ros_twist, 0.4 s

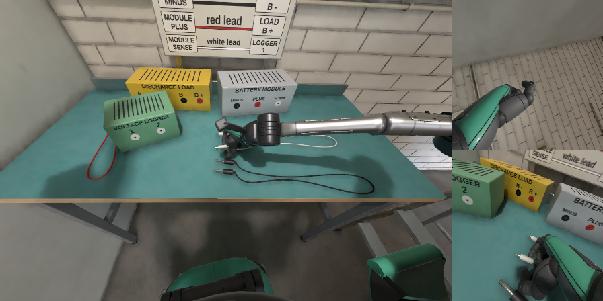R 493 -95 -4, 1 34 -94, 100 -5 0, 14, tips 18 26 106, 17 68 108, 6 43 74, -10 40 66, -21 39 60. L 332 164 746, 50 -70 51, -80 -60 -3, 0, tips 52 -88 73, 17 -80 125, 4 -87 125, -13 -88 121, -28 -92 108. Base. Head -12 40. Camera 157 -18 398, 63 -16 -76, -20 -98 4

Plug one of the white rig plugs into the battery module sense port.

right_twist: {linear: {x: 0.001, y: 0.000, z: -0.007}, angular: {x: 0.00, y: 0.00, z: 0.00}}
right_gripper: {position: 0.015}
right_thumb: {thumb_x: -0.002, thumb_y: -0.003, thumb_z: 0.000}
right_index: {index_x: 0.000, index_y: 0.000, index_z: 0.000}
right_middle: {middle_x: 0.000, middle_y: 0.000, middle_z: 0.000}
right_ring: {ring_x: 0.000, ring_y: 0.000, ring_z: 0.000}
right_little: {little_x: 0.000, little_y: 0.000, little_z: 0.000}
left_twist: {linear: {x: 0.000, y: 0.000, z: 0.000}, angular: {x: 0.00, y: 0.00, z: 0.00}}
left_gripper: {position: 0.000}
left_thumb: {thumb_x: -0.002, thumb_y: 0.000, thumb_z: -0.003}
left_index: {index_x: 0.000, index_y: 0.000, index_z: 0.000}
left_middle: {middle_x: 0.000, middle_y: 0.000, middle_z: 0.000}
left_ring: {ring_x: 0.000, ring_y: 0.000, ring_z: 0.000}
left_little: {little_x: 0.000, little_y: 0.000, little_z: 0.000}
cmd_vel: {linear: {x: 0.000, y: 0.000}, angular: {z: 0.000}}
head: {pan: 0.00, tilt: 0.00}
